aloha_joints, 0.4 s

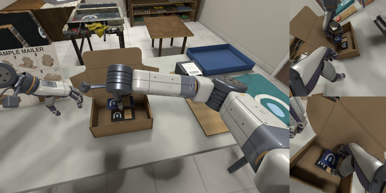R joints 72 20 -76 107 38 -97 79, 540 1 112, 0 0 -100, 100 -3 0, 50, tips 15 13 125, 21 78 125, 4 77 125, -12 77 122, -27 74 109. L joints 53 50 -42 104 89 -79 -28, 522 195 133, 0 0 -100, -33 94 0, 62, tips 15 -8 124, 21 -85 125, 4 -86 125, -13 -86 121, -28 -88 109. Torso joints 639. Base. Head -12 46. Camera 129 -17 552, 68 -14 -72, -21 -98 0
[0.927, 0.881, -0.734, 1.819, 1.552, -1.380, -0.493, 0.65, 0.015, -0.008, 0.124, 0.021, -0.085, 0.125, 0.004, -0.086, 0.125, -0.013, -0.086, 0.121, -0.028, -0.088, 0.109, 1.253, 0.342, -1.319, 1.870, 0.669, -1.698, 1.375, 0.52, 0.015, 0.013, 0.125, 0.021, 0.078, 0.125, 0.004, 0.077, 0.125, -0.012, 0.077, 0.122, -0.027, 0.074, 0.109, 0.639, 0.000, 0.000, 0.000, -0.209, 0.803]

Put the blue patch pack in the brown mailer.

[0.929, 0.881, -0.733, 1.819, 1.553, -1.381, -0.493, 0.65, 0.015, -0.008, 0.124, 0.021, -0.085, 0.125, 0.004, -0.085, 0.125, -0.012, -0.086, 0.121, -0.028, -0.087, 0.109, 1.213, 0.348, -1.362, 1.856, 0.621, -1.648, 1.393, 0.37, 0.015, 0.026, 0.124, 0.021, 0.072, 0.124, 0.004, 0.073, 0.124, -0.012, 0.077, 0.121, -0.027, 0.074, 0.109, 0.639, 0.000, 0.000, 0.000, -0.209, 0.803]
